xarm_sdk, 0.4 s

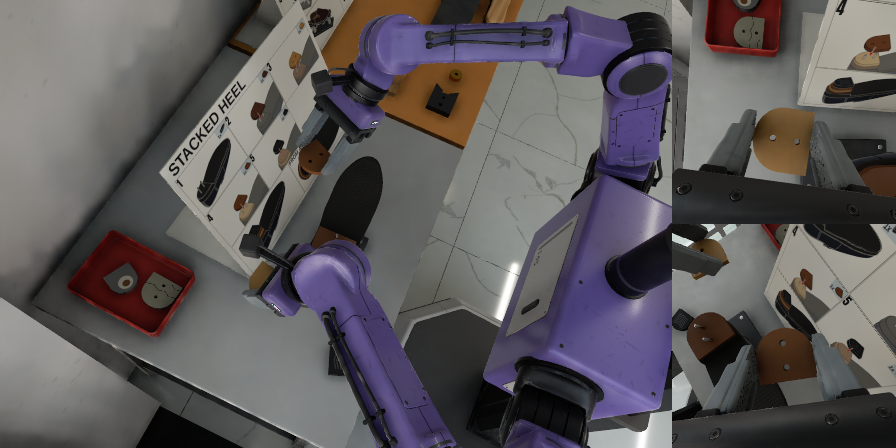R 553 27 227, 21 50 -84, 93 -38 0, 55. L 527 237 162, 48 -4 -88, -9 -100 0, 55. Base. Camera 394 469 940, 9 -43 -90, -88 -45 13
right.set_servo_cartesian([553.1, 26.7, 227.3, 179.7, -33.1, 68.1])
right.set_gripper_position(499)
left.set_servo_cartesian([526.7, 237.4, 162.0, -179.9, -28.9, -5.2])
left.set_gripper_position(495)
base.move(0.0, 0.0, 0.0)

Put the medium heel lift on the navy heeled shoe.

right.set_servo_cartesian([553.4, 26.9, 227.2, 179.7, -33.1, 68.1])
right.set_gripper_position(409)
left.set_servo_cartesian([465.6, 170.0, 216.6, -180.0, -28.8, 1.0])
left.set_gripper_position(405)
